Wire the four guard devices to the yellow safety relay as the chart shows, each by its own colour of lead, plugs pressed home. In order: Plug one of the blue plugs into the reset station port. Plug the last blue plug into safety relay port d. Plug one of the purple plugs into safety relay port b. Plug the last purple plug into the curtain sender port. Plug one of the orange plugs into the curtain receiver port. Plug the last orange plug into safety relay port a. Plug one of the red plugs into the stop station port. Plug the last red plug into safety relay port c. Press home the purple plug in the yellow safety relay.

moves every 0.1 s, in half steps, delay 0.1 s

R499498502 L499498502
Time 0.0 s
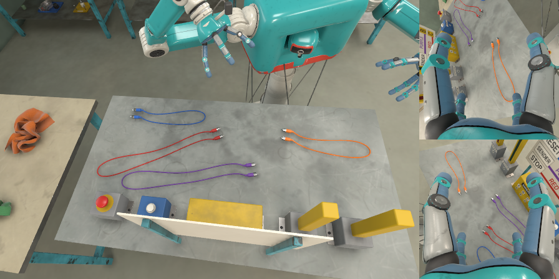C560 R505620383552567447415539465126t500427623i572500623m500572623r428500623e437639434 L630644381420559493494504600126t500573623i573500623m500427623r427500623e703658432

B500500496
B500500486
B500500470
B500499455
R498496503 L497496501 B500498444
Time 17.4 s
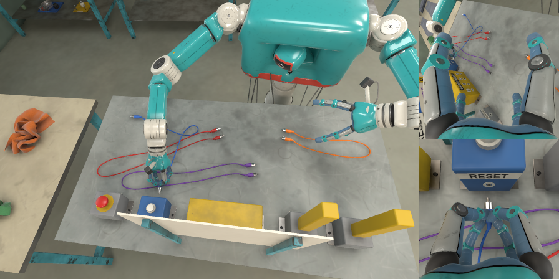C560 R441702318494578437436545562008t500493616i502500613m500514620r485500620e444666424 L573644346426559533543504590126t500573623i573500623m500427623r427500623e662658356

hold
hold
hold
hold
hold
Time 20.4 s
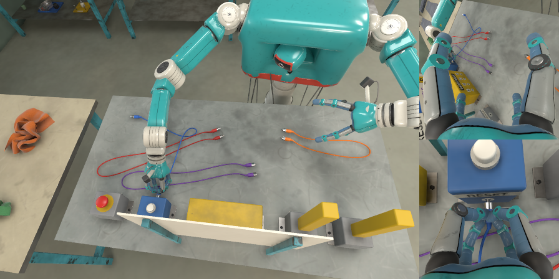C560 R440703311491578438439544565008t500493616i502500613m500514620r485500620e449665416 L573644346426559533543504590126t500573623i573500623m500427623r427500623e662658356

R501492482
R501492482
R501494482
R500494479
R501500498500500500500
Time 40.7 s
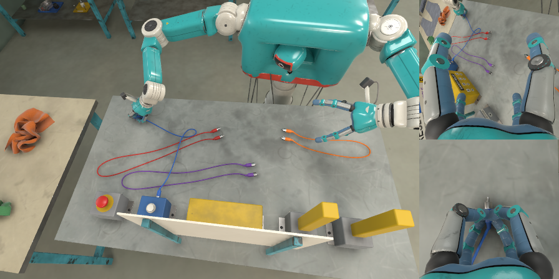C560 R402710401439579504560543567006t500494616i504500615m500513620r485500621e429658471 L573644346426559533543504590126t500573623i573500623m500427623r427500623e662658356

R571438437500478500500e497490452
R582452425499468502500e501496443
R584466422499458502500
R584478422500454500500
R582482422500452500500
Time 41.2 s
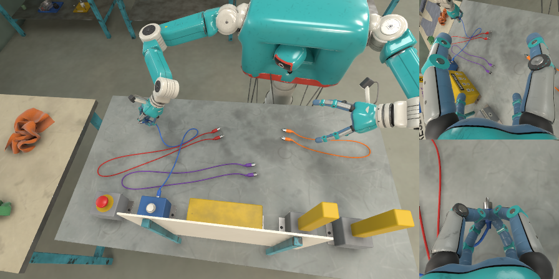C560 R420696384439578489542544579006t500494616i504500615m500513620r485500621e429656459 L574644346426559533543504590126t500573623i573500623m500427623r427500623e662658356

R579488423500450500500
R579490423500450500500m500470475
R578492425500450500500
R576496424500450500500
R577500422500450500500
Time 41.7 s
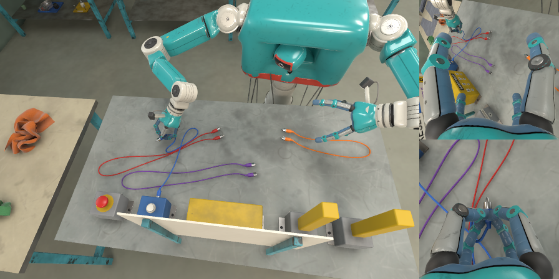C560 R441694362450578464503543590006t500494616i503500615m500513620r484500621e433661444 L573644346426559533543504590126t500573623i573500623m500427623r427500623e662658356

R577500422497450501500
R576502421497450501500
R576504421498450499500
R575508418500452500500
R575510414500454500500
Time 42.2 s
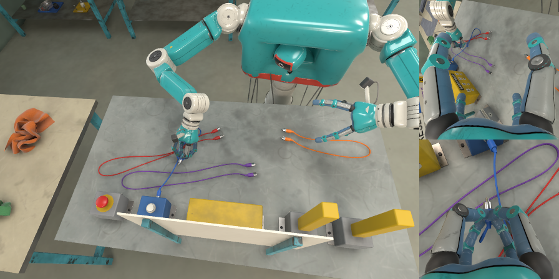C560 R462695340471578445462544581006t500494616i503500615m500513620r484500621e439664430 L573644346426559533543504590126t500573623i573500623m500427623r427500623e662658356

R574516409498456499500
R568520410498462499500
R548522424498476499500
R527520446
R509512473
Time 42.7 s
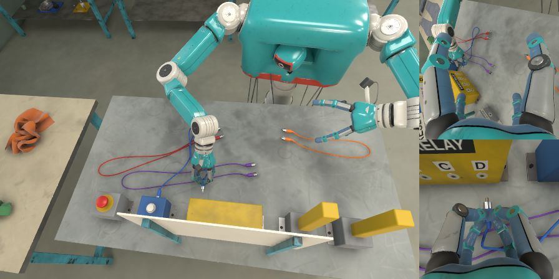C560 R482702315493578438436544563006t500494616i503500615m500513620r484500621e453667412 L574644346426559533543504590126t500573623i573500623m500427623r427500623e662658356

hold
hold
R501496503
hold
hold
hold
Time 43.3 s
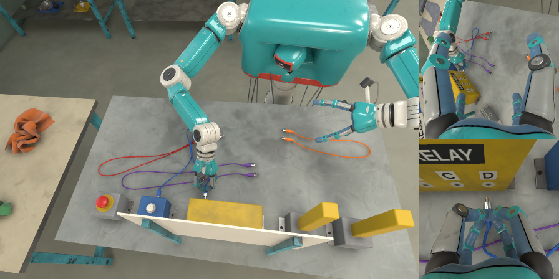C560 R482703313493578438436544563006t500494616i503500615m500513620r484500621e454667411 L573644346426559533543504590126t500573623i573500623m500427623r427500623e662658356

hold
hold
hold
hold
hold
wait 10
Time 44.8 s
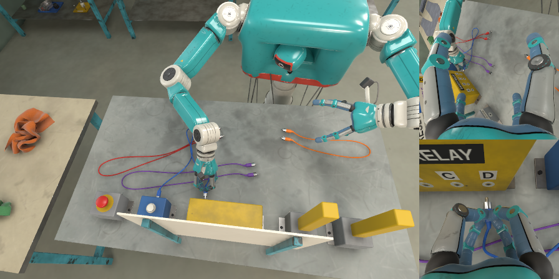C560 R482703313493578438436544563006t500494616i503500615m500513620r484500621e454667411 L573644346426559533543504590126t500573623i573500623m500427623r427500623e662658356

hold
hold
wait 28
R501496498
R501496494497504501500
R501496491495506501500
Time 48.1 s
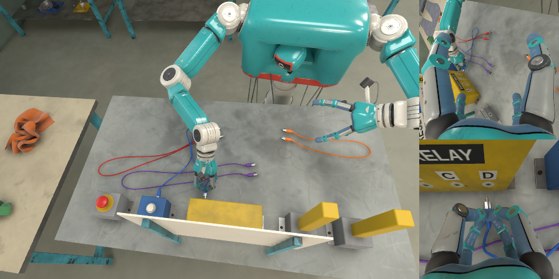C560 R482703313493578438436544563006t500494616i503500615m500513620r484500621e454667411 L573644346426559533543504590126t500573623i573500623m500427623r427500623e662658356

R499496490493508500500
R498496492494508499500
R498498492496506500500
R499498490497504501500
R501496491
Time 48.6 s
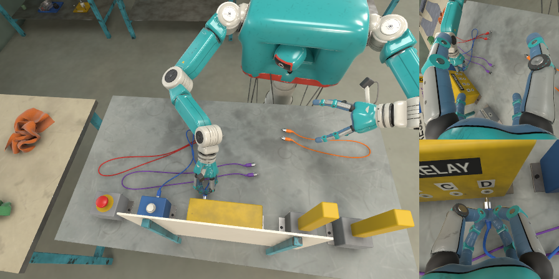C560 R482703310489575435440547564006t500494616i503500615m500513620r484500621e456668410 L573644346426559533543504590126t500573623i573500623m500427623r427500623e662658356

R501496491
R498496492
R500496493
R501496491
R502496489
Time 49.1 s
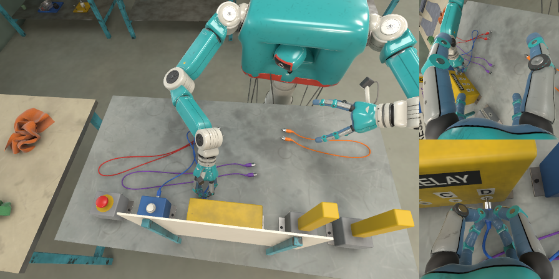C560 R481703307488575434440547565006t500494616i503500615m500513620r484500621e458667408 L573644346426559533543504590126t500573623i573500623m500427623r427500623e662658356

R501496487
R500494484
R501494482
R501494482
R500494484r533500474
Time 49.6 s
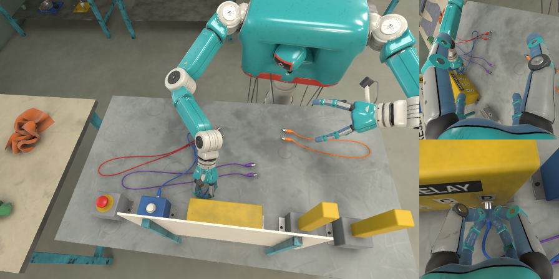C560 R481703305488575435440547565006t500494616i503500615m500513620r484500620e459667406 L573644346426559533543504590126t500573623i573500623m500427623r427500623e662658356

R500494479
R501500498500500500500
R501498498497500501500 L500500496
hold
hold
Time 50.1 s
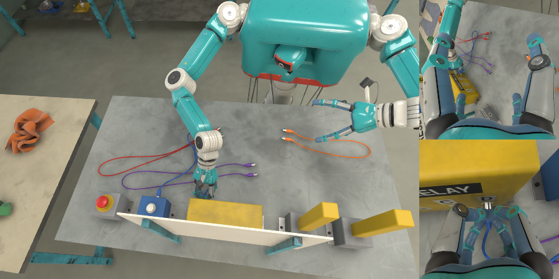C560 R481703305488575435440546565006t500494616i503500615m500513620r484500620e459667406 L573644346426559533543504590126t500573623i573500623m500427623r427500623e662658356

hold
hold
hold
hold
hold
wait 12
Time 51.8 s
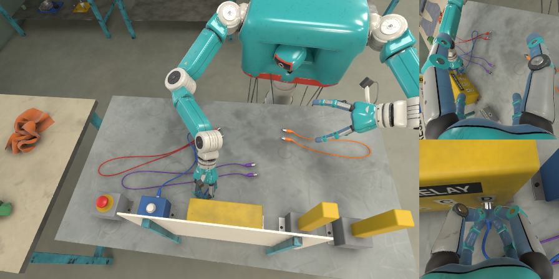C560 R481703305487575435440547565006t500494616i503500615m500513620r484500620e459667406 L574644346426559533543504590126t500573623i573500623m500427623r427500623e662658356

hold
R503494499498500499500
R503494502
R501496505
R502496508
hold
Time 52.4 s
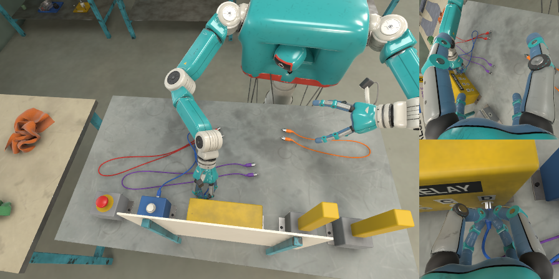C560 R481703306488574434441548565006t500494616i503500615m500513620r485500621e459667407 L573645346426559533543503590126t500573623i573500623m500427623r427500623e662658356

hold
hold
hold
hold
hold
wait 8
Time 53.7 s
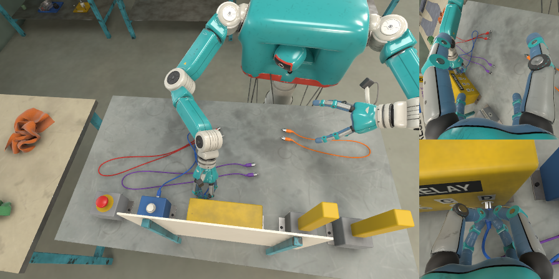C560 R481702306488574434441548565006t500494616i503500615m500513620r485500621e458667407 L573645346426559533543503590126t500573623i573500623m500427623r427500623e662658356

hold
hold
hold
hold
hold
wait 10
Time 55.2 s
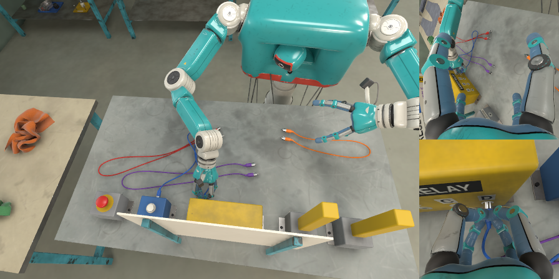C560 R481702306488574434441548565006t500494616i503500615m500513620r485500621e458667407 L573645346426559533543503590126t500573623i573500623m500427623r427500623e662658356

hold
hold
hold
hold
hold
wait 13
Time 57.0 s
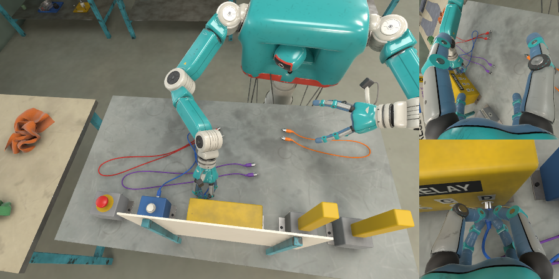C560 R481702306488574434441548565006t500494616i503500615m500513620r485500621e458667407 L573645346426559533543503590126t500573623i573500623m500427623r427500623e662658356

hold
hold
hold
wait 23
R502496508t500510493i483500487m500472478r531500477
R503494511t500501500i496500498m500485491r518500490
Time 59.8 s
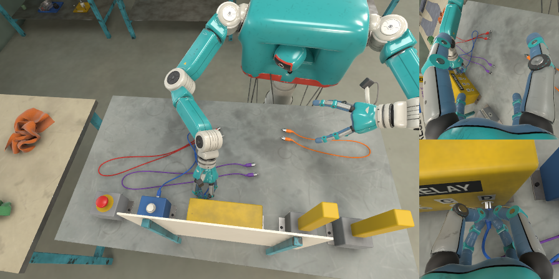C560 R481702306488574434441548565006t500494616i503500615m500513620r485500621e458667407 L573645346426559533543503590126t500573623i573500623m500427623r427500623e662658356

R503486515t500489505i512500506m500502500r501500500
R504476521t500484507i520500508m500509503r493500503
R505460528t500485505i520500507m500513503r490500502
R505450528m500511502
R521460528500494500500m500505500r495500500
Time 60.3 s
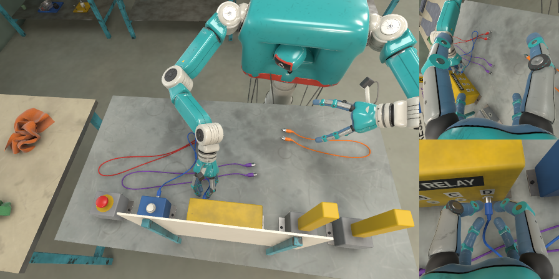C560 R482697310488574434441548565031t500478623i521500623m500522623r478500623e456666409 L574644346426559533543504590126t500573623i573500623m500427623r427500623e662658356

R538472534500486500500m500501500
R547482534502468501500
R549486531502450501500
R546490524502442501500
R541492521502440501500
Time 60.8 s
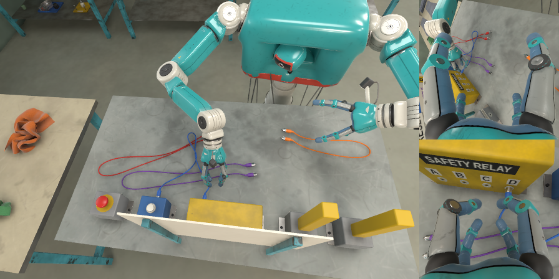C560 R493691318506575434425547546036t500476623i525500623m500525623r475500623e451663412 L574644346426559533543504590126t500573623i573500623m500427623r427500623e662658356

R538494518503440499500
R535496516502440501500
R535498516502440501500
R535500516502440501500
R536500514502440501500
